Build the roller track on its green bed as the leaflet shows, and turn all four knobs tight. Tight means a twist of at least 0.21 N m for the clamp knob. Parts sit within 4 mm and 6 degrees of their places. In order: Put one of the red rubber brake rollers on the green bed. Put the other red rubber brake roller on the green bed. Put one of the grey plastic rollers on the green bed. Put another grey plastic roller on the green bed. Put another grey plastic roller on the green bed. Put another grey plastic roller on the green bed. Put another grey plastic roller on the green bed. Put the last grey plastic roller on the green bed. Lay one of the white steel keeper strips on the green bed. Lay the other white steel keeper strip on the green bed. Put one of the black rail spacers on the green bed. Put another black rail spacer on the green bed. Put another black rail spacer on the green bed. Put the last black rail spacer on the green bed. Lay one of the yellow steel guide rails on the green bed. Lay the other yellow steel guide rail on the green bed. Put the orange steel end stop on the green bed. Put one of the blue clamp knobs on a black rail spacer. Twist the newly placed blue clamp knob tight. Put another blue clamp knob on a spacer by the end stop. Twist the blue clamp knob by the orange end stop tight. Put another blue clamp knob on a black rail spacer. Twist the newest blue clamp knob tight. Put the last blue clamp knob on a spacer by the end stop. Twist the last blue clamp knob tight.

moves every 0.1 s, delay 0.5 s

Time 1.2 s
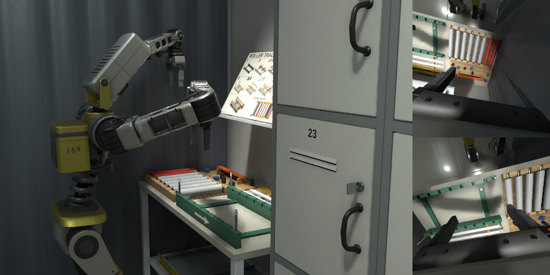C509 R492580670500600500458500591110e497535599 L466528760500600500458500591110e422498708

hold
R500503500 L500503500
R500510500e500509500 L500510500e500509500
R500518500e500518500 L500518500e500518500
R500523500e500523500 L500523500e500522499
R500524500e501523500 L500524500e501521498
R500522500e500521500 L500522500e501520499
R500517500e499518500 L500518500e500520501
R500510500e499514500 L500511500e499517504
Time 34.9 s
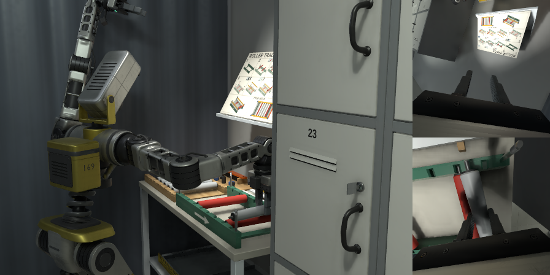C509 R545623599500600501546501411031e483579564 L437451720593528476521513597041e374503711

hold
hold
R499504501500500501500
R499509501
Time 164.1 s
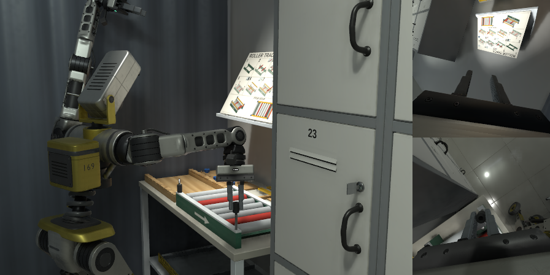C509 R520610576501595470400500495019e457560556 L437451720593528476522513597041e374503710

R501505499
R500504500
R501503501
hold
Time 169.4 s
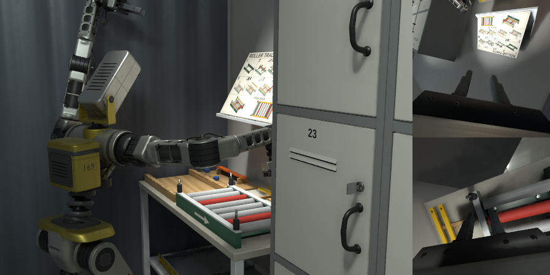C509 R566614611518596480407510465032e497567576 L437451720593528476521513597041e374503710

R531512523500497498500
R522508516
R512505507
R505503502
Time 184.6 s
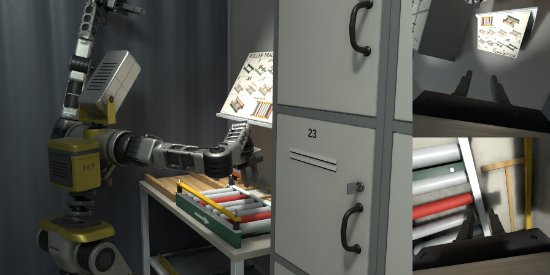C509 R543617664520597513588476541032e508578591 L437451720593528476521513597041e374503710

R531501543
R530496542
R525494537
R519493527
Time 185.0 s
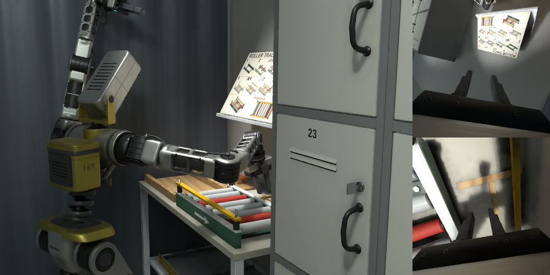C509 R556627680523596512587474541032e515586609 L437451720593528476521513597041e374503710

R513495516
R506500506
R502503501
R501503499
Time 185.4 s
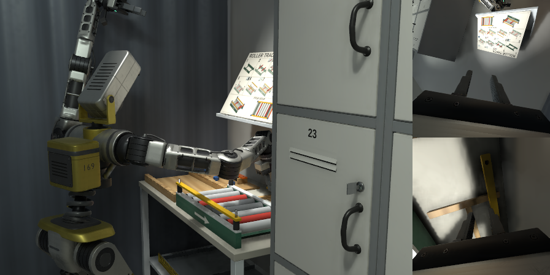C509 R571628701523596512587474541032e516587639 L437451720593528476521513597041e374503710

hold
hold
hold
R503501495
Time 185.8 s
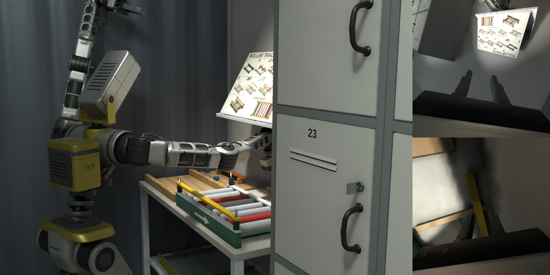C509 R575627707524596512587473541032e515585646 L437451720593528476521513597041e374503710

R506501489
R510501480
R514501472
R518501464
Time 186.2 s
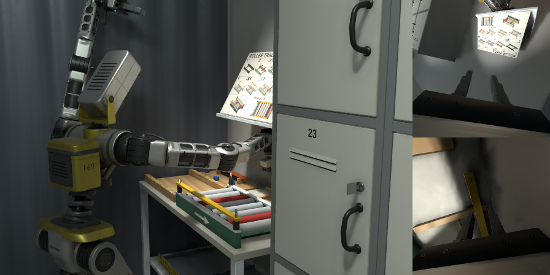C509 R575628707525596512587473541032e515585646 L437451720593528476522513597041e374503710

R520501459
R520501457
R519501460
R516501467
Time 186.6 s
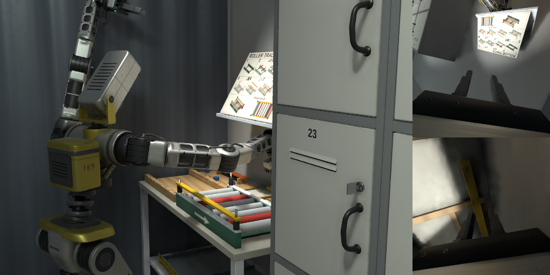C509 R580628698525596512587472541032e516585640 L437451720593528476522513597041e374503710

R512501476
R508500485499500499500
R504501492
R501505497
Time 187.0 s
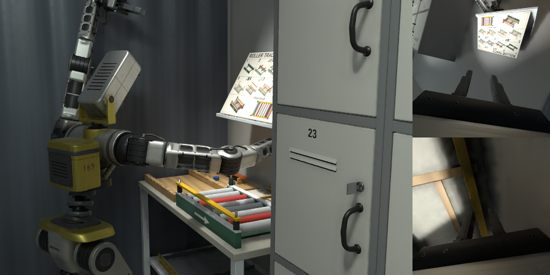C509 R588629680525596512587472541032e518585630 L437451720593528476522513597041e374503710

R500510499
R500514500
R500516500
R500514501
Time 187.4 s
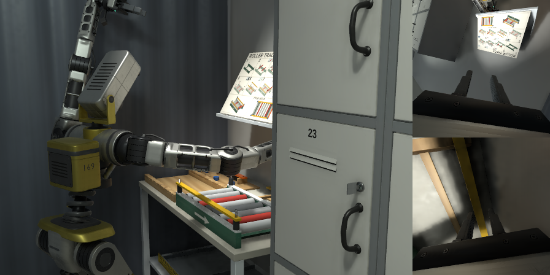C509 R592629673525596512587472541032e518584628 L437451720593528476522513597041e374503710

R500509501
R500505500
hold
R500500500
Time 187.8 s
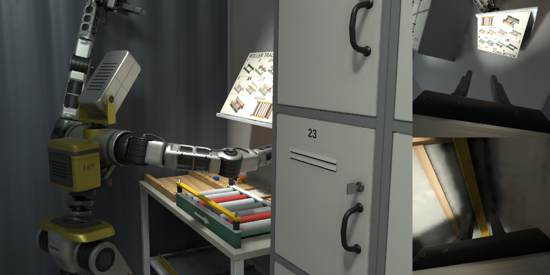C509 R592635672525596512587472541032e517586627 L437451720593528476522513597041e374503710

hold
R500500500500500500468
hold
hold
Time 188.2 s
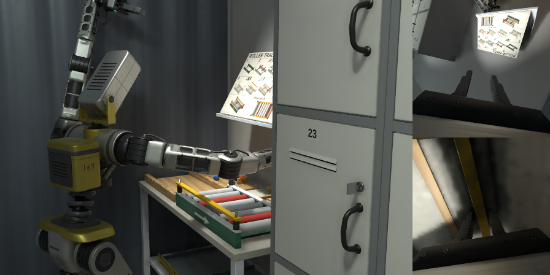C509 R592637673525596512587472541032e517587627 L437451720593528476522513597041e374503710

hold
R500499500
R498493499
R494487497
R483484491
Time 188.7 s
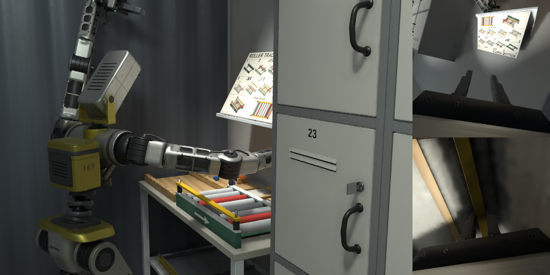C509 R592637673525596512587472541021e517587627 L437451720593528476522513597041e374503710

R472486485
R463489480
R458492478
R457491478
R457488479
